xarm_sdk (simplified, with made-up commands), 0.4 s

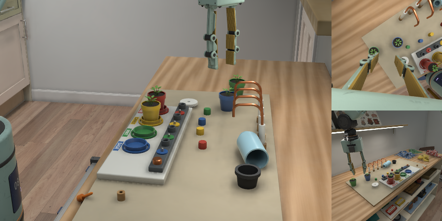R 762 131 1003, 3 -7 -100, -86 -51 1, 65. Base. Camera 348 -1257 1412, 16 91 -37, 98 -17 -1
arm.set_servo_cartesian([762.4, 130.8, 1003.4, 179.2, -4.5, -59.0])
arm.set_gripper_position(316)
base.move(0.0, 0.0, 0.0)

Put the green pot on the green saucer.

arm.set_servo_cartesian([820.7, 156.1, 987.0, 180.2, 0.1, -61.0])
base.move(0.0, -0.1, 0.0)
